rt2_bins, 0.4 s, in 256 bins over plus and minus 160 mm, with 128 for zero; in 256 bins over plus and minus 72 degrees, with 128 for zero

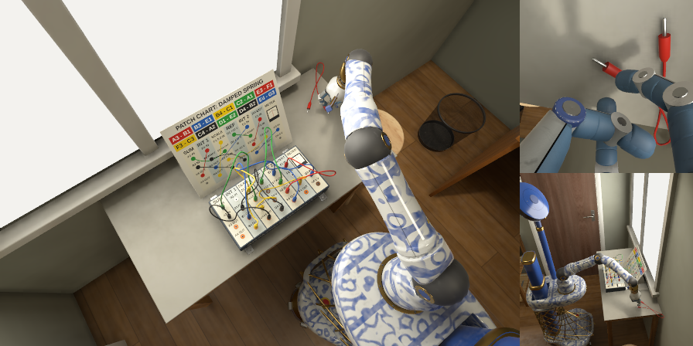R 641 -228 56, 16 -1 -99, 98 -10 16, 26, tips 0 28 102, 15 9 147, -15 9 146. Base. Camera 267 357 995, 30 -22 -93, -58 -82 1

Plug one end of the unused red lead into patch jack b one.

0 132 127 120 128 128 124 209 128 128 128 128 128 128 128 128 128 128 128 128
